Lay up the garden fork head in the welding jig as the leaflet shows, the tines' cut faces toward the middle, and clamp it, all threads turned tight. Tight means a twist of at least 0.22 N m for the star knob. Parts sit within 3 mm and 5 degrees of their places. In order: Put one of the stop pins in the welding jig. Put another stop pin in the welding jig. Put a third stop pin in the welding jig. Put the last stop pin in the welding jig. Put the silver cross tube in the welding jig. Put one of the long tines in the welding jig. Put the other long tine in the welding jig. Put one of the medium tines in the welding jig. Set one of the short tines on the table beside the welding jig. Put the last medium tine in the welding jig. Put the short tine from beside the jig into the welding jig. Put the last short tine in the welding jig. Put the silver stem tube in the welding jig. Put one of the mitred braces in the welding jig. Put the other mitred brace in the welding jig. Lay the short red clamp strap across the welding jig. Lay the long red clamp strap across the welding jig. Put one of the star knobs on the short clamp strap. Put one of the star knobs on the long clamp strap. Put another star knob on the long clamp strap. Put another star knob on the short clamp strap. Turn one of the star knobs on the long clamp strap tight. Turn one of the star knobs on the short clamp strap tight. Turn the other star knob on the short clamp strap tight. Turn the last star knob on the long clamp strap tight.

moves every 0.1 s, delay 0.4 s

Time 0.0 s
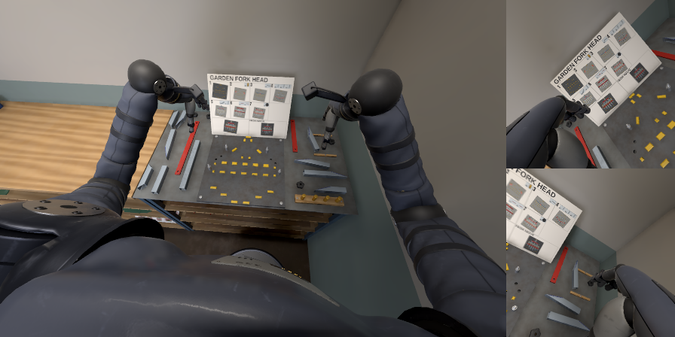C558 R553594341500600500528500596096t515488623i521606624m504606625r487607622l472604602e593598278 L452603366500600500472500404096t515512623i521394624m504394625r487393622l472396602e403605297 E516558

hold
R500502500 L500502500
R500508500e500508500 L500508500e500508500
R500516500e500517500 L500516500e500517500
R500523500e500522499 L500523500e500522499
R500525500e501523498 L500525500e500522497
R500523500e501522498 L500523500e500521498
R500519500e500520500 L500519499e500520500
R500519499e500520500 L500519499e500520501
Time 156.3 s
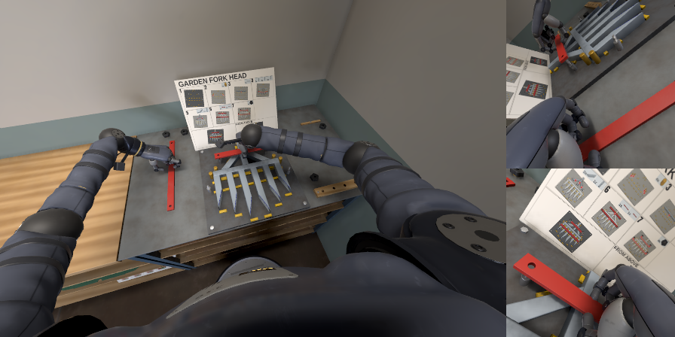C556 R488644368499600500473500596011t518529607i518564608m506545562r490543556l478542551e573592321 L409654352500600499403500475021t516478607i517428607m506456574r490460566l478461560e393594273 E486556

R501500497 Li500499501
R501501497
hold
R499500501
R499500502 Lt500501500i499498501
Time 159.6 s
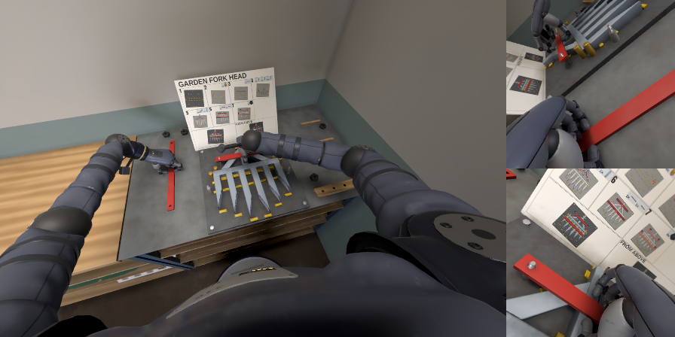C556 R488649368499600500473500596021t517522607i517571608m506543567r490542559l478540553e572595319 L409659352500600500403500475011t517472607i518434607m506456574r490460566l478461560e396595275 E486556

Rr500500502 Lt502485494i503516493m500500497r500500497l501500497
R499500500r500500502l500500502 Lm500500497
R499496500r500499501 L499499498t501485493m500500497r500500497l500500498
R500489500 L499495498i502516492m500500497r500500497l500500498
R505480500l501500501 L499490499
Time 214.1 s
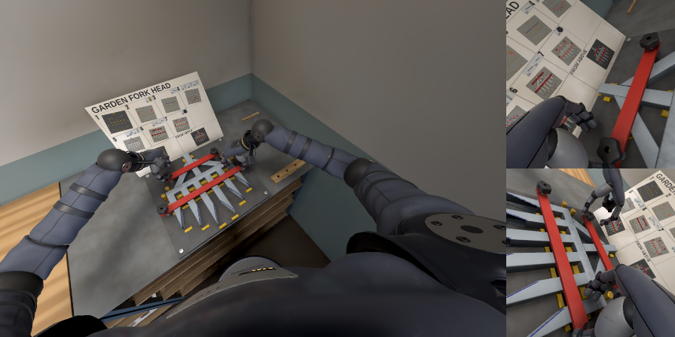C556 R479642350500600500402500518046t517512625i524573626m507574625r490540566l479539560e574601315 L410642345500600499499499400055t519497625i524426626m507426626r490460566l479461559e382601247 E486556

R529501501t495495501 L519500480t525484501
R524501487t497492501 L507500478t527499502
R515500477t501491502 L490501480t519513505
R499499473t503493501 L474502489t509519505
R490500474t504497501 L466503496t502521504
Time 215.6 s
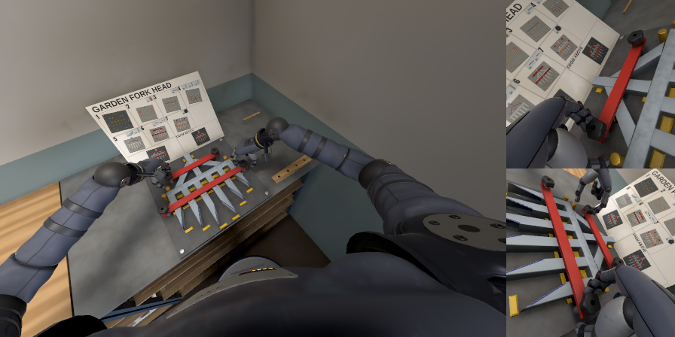C556 R492642353500600500402500518043t515520625i525578626m507577626r490540566l479539560e585599311 L415642334499600501501501400047t517482624i523416626m505423626r490460566l479461559e381602237 E486556

R497500500
Li500499500
hold
hold
R492500489 L487501505
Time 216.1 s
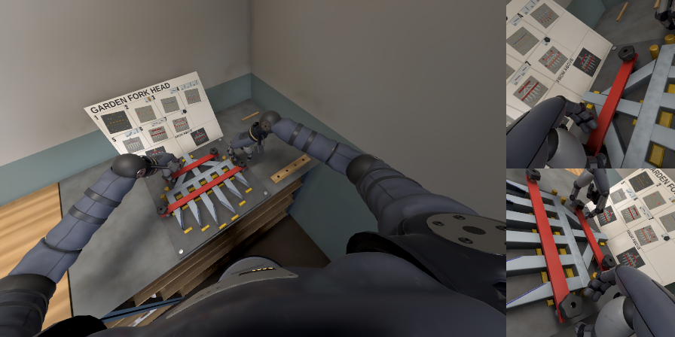C556 R487642359500600500402500518038t515520625i524573625m506573625r490540566l479539560e577599315 L421642340500600499499499400037t515480625i524428625m506427625r490460566l479461559e385605245 E486556

R486500477 L474501508
R492500470e507503495 L469499502
R500501467 L468499493t492497499
R508500476t510509500 L474500484t487494499e485488481
R515500491t503504499 L487500480t487492499e487490481
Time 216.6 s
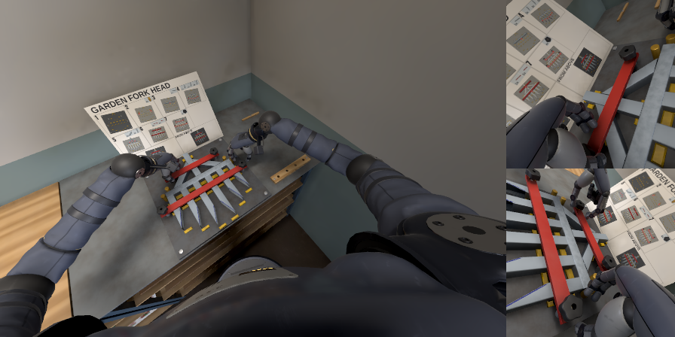C556 R485642358500600500402500518038t515520625i524574625m507573625r490540566l479539560e576599314 L419642341500600500499500400037t515479625i524427625m506427625r490460566l479461559e384604245 E486556

R519501509t500501500 L511501482t497497500
R519500523 L527499489t500500501
R511500530t499499500 L535500498t502501500
R503501531m498493499 L539501506i503509499
R494500521i499495500m499496499 L533500513i501513500
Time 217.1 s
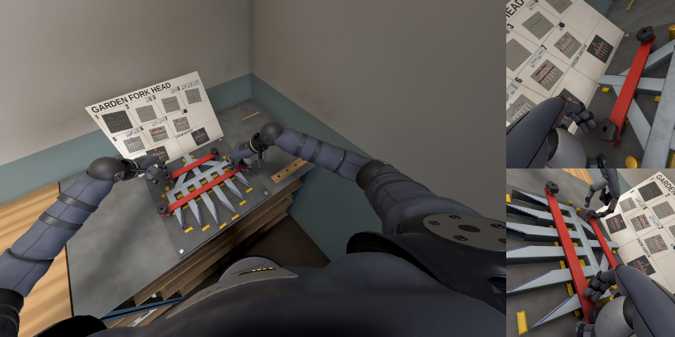C556 R489642346500600500402500518037t516521624i524574625m507573625r490540566l479539560e585600311 L409642336500600500499500400037t514480624i524427625m506427625r490460566l479461559e379599238 E486556

R486499507i500497500m500499500 L523500518i500510499m503502500
R483500492i500499500 L492498519i500501500m501502500
R480500478 L473500512i500498500
R488500470 L466501501
R499499468 L466500491i500498500
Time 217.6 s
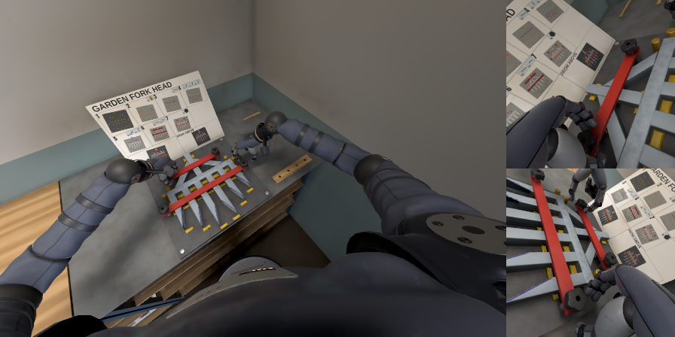C556 R491642359500600500402500518038t515520624i524574626m506573625r490540566l479539560e582598314 L421642337500600500500500400038t515480624i524427625m506425625r490460566l479461559e384604242 E486556

R508499477t508510500 L473501482t487498501
R515500492t503504500 L482501479t482498501
R517501509t500501500 L508502482t492497500
R518501523 L526500488t497499500
R512500530 L536500498t499500500
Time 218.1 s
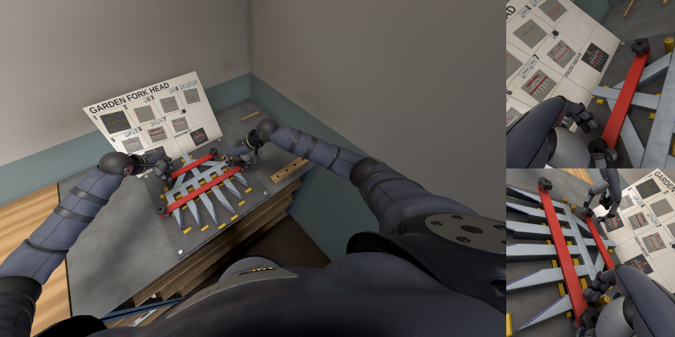C556 R484642348500600500402500518041t513517624i524573626m506573626r490540566l479539560e578600312 L412641340501600499499499400039t534482624i524427625m507427625r490460566l479461559e379601242 E486556

R505500531 L542500507i503507500
R495500521m499497499 L534500514t501500500i503513500
R486499507m500500499 L518499518i501507500m502505499
R481499491 L490499517i501501500
R479500478m500501500 L472501511i501498500
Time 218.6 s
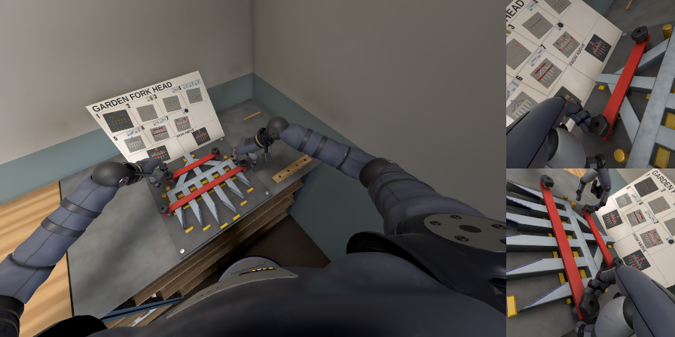C556 R492642354500600500402500518040t515521624i525577626m507575626r490540566l479539560e586598312 L415642334499600501501501400043t514479625i520417626m506426625r490460566l479461559e381601237 E486556

R488501471 L467500501i500498500
R499500468 L467499492
R509500476t510510500 L473500483t487498500
R515500491t504505500 L482500479t482499500
R516500509t501501500 L507502481t491497499
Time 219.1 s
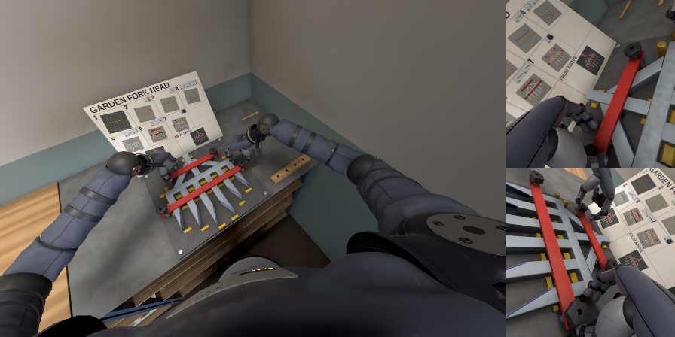C556 R484642355500600500402500519042t509516624i524573626m506573625r490540566l479539560e577599314 L417642342501600499499499400039t522482625i524428626m506427625r490460566l479461559e383603245 E486556

R518500523t499499500 L525501488t497499500e502503497
R512501530m500499500 L536500499t499500500
R505501531t499499500 L543500507i503507499
R495500521 L533500514i504513499
R486499507 L516500518m502506499
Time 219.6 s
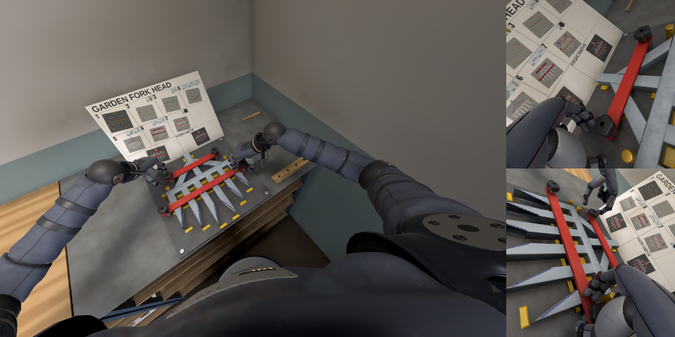C556 R491642348500600500402500518037t516522624i524573626m506574625r490540566l479539560e586600311 L410642335500600500500500400039t516480624i523424626m506427625r490460566l479461559e379600236 E486556

R480499491 L490499517i500501500m500501500
R479499478e495502500 L473501511i500498500
R489500471 L467500501
R500500468t506505500 L467500492
R508500476t509510500 L473500483t487497500
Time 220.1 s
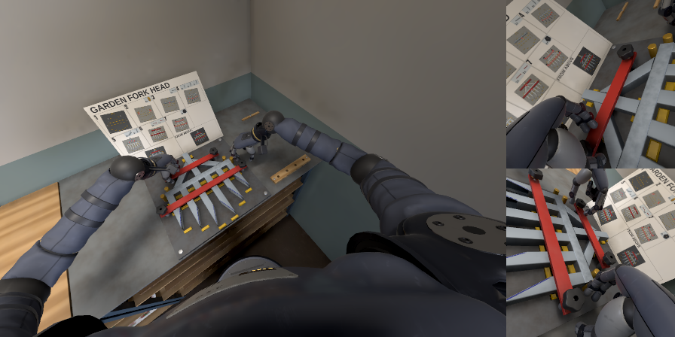C556 R488642359500600500402500518038t515520624i524573626m506573625r490540566l479539560e577598314 L421642339499600500499500400037t515480624i524429625m506427625r490460566l479461559e383604244 E486556

R515500491t503505500 L481500478
R516500509t500501500 L507502481t491497499
R518501522 L526501489t497499500
R513501530t499499500 L537500499t499500500
R505501529 L541500506i502506500
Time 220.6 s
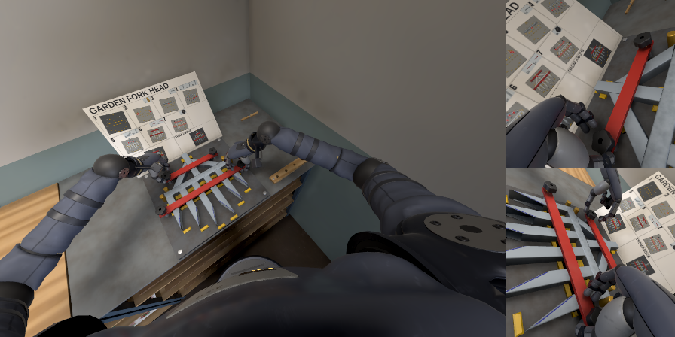C556 R485642346500600500402500518039t515520624i524573626m506573625r490540566l479539560e580600312 L408641338499600500500500400040t521482625i524427625m506427625r490460566l479461559e378600240 E486556

R498500509m500496499 L522500509i503511500
R492499487m500499500 L497500509i501507500
R491499484 L486499505i501501500m501502499
R492500491m500501500 L490500500
Li500498500
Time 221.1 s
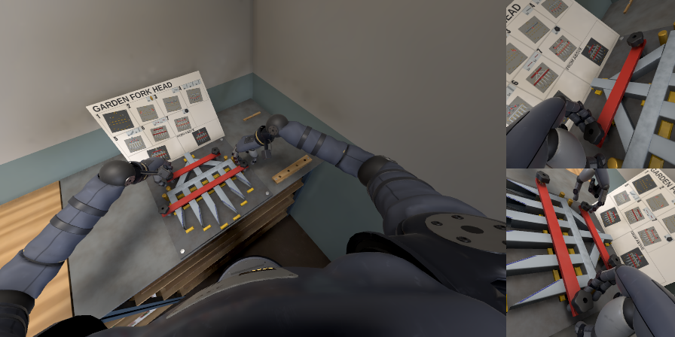C556 R492642356500600500402500518039t515521624i524575626m506574625r490540566l479539560e585597313 L418642335500600500501500400042t515479624i523422626m504422626r490460566l479461559e383603239 E486556

hold
hold
hold
hold
L499499499
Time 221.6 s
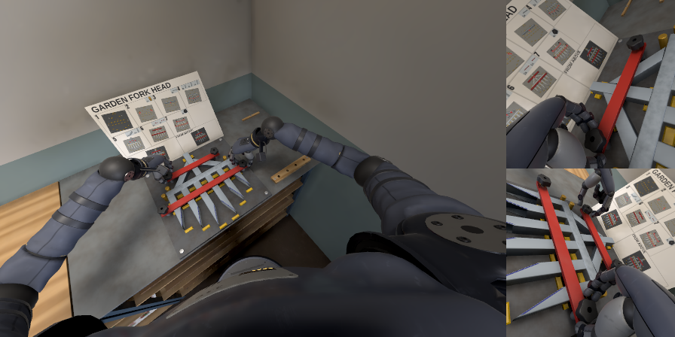C556 R488642353500600500402500518038t515521624i524573626m506573625r490540566l479539560e582599313 L415642338500600500499500400037t515479624i524427626m507427625r490460566l479461559e382602241 E486556

hold
hold
L501500500
hold
R500500500500499500500t500505500i500494500m500495500 L500500500500506500500t500496500i500506500m500504500
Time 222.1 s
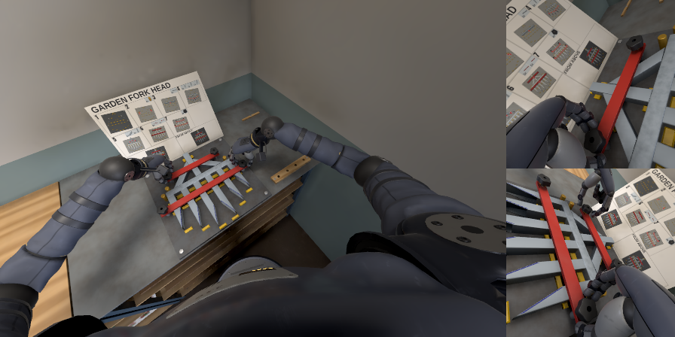C556 R488642353500600500402500518038t515521624i524573626m506574625r490540566l479539560e582599313 L415642338500600500499500400037t515479624i524427626m507427625r490460566l479461559e381602241 E486556

R500500500500498500500 L500500500500518500500
R500500500500498500500i500494500m500495500 L500500500500520500500t500496500i500506499m500504500
Rt500499500m500495500 L500500500500511500500t500496500i500506499m500504500
Ri500499499m500495500 Lt500501500i500501500m499500500
R500500500500501500500t500502499i500498499m500501500 L500500499500501500500t501490498i499505499m500504499r500500498l500499499
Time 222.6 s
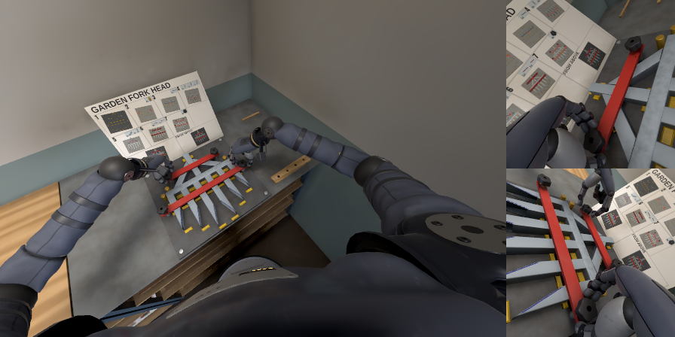C556 R488642353500600500402500518036t515521624i524572626m506573625r490540566l479539560e582599313 L415642338500600500495500400036t515479624i524428626m507428625r490460566l479461559e381601240 E486556

R500500499500502500500t501514497i499493498m500497498r500500499l500500499 L500500499500501500500t502478493i498510497m500509496r500500497l500500498
Rt502524493i499488497m499492496r500500497l500500497 L500500500500501500500t503471490i498514496m500513495l501500497
R500499500500510500500t502527492i498486497m499488496e500509493 L500499500500511500500t502473491i498514496m499513495r500500497l501500497e493489503
R499499500500528500500i498486496r500500497l501500497e495526479 L500499500500528500500t502473491i498515496m499514495r500500497
R500500500500540500500t504527491m500488495r500500497l501501497e490532475 L500499500500540500500l500500498
